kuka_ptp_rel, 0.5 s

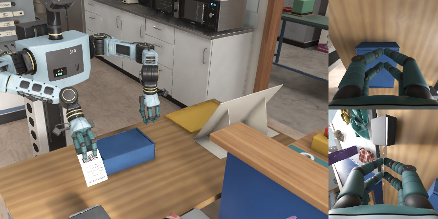R joints 113 49 -121 100 -124 57 80, 641 -273 205, 69 -17 -70, -68 17 -71, 0, tips 19 -6 130, 19 6 130, -19 6 129, -19 -7 130. L joints 90 21 -87 68 -92 93 32, 569 106 169, 0 0 -100, 97 -26 0, 0, tips 18 8 130, 19 -6 131, -19 -5 130, -19 8 130. Torso joints 667. Base. Camera 1469 -844 890, -58 67 -45, 75 67 3

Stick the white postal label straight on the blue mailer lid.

R: PTP_REL {A1 -0.05, A2 -7.94, A3 2.55, A4 12.21, A5 -1.67, A6 12.88, A7 16.14}
R: GRIP(0.5)
L: PTP_REL {A1 -0.08, A2 -0.03, A3 -0.03, A4 -0.07, A5 -0.04, A6 -0.08, A7 -0.04}
L: SET_thumb({thumb_x 0.0, thumb_y 0.6, thumb_z 0.7})
L: SET_index({index_x 0.0, index_y -1.1, index_z 0.9})
L: SET_middle({middle_x 0.0, middle_y -1.3, middle_z 1.1})
L: SET_ring({ring_x 0.0, ring_y 0.0, ring_z 1.1})
